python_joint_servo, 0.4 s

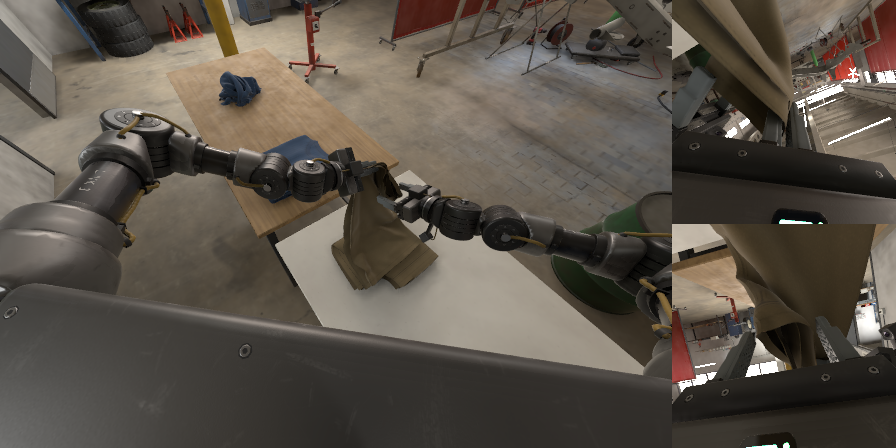R joints 59 45 -90 117 -3 -33 71, 561 -95 271, 65 62 -44, -69 73 0, 77. L joints 79 28 -110 111 11 -38 44, 587 -26 339, 65 -69 -32, 71 40 58, 6. Torso joints 916. Base. Head 8 58. Camera 119 9 777, 53 7 -85, 14 -99 0
right.servo_j([1.031, 0.790, -1.573, 2.039, -0.047, -0.584, 1.237])
right.gripper.move(0.077)
left.servo_j([1.383, 0.481, -1.925, 1.939, 0.184, -0.663, 0.764])
left.gripper.move(0.006)
torso.move(0.916)
base.move(0.000, 0.000, 0.000)
head.move(0.138, 1.011)

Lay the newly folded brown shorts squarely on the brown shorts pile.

right.servo_j([1.029, 0.765, -1.569, 2.009, -0.049, -0.581, 1.235])
left.servo_j([1.383, 0.481, -1.925, 1.940, 0.186, -0.663, 0.761])
left.gripper.move(0.005)
